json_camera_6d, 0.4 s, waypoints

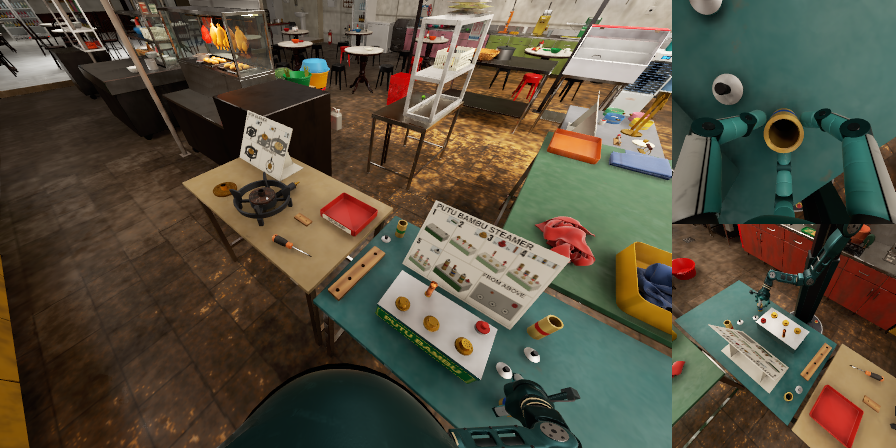R 484 490 603, 30 62 73, -30 78 -54, 45, tips 0 -33 151, 26 15 150, -25 15 151. Base. Camera 821, 0 -69 -72
{"arm": {"position": [0.484, 0.490, 0.603], "rotation": [0.905, 0.053, -0.421, -0.299, 0.784, -0.544], "gripper": 0.045, "thumb": [0.000, -0.033, 0.151], "index": [0.026, 0.015, 0.150], "middle": [-0.025, 0.015, 0.151]}, "base": [0.000, 0.000, 0.000]}

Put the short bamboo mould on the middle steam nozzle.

{"arm": {"position": [0.483, 0.492, 0.605], "rotation": [0.905, 0.052, -0.422, -0.298, 0.785, -0.544], "gripper": 0.055, "thumb": [0.000, -0.036, 0.153], "index": [0.031, 0.018, 0.152], "middle": [-0.031, 0.018, 0.153]}, "base": [0.000, 0.000, 0.000]}
